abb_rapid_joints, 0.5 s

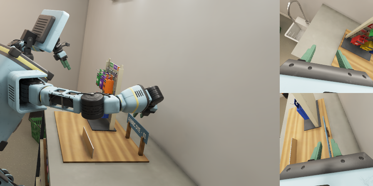R joints 126 73 -84 65 -51 89 -71, 545 -497 1024, 26 65 -71, 92 -39 -2, 30. L joints 150 56 -85 117 -89 88 55, 509 236 1139, 56 -9 -82, -14 -99 0, 68. Torso joints 365. Base. Camera -457 -1466 1420, 70 69 -19, 71 -68 17
T_ROB_R: MoveAbsJ [126.0,73.1,-83.6,65.4,-50.6,88.7,-70.5], vmax, fine, tool0;
T_ROB_R: g_MoveTo 29.9;
T_ROB_L: MoveAbsJ [150.1,55.6,-85.4,117.3,-89.3,87.7,54.8], vmax, fine, tool0;
T_ROB_L: g_MoveTo 67.9;
Set_torso [365.2];
Set_base [0.0,0.0,0.0];

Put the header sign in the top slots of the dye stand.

T_ROB_R: MoveAbsJ [122.9,74.1,-83.7,66.2,-49.8,86.0,-73.2], vmax, fine, tool0;
Set_base [0.2,-0.1,0.0];
